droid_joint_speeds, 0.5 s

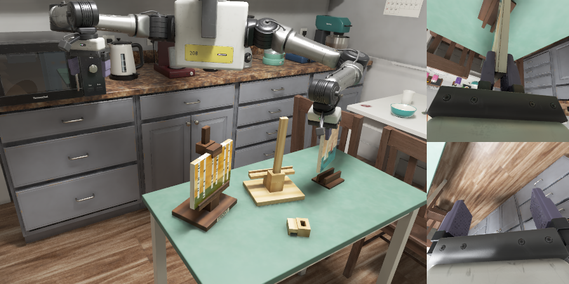R joints 101 58 -91 103 97 -97 45, 509 -331 395, 0 0 -100, 0 -100 0, 94. L joints 60 66 -69 101 74 -107 7, 439 454 213, -27 24 -93, -46 -88 -9, 13. Torso joints 427. Base. Camera 1500 172 654, -90 -9 -43, -11 99 4

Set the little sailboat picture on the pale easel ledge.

[0.00, 0.00, 0.00, 0.00, 0.00, 0.00, 0.00, 0.00, -0.05, 0.10, 0.15, 0.13, 0.16, 0.11, 0.71, 0.90, 0.000, 0.000, 0.000, 0.000]
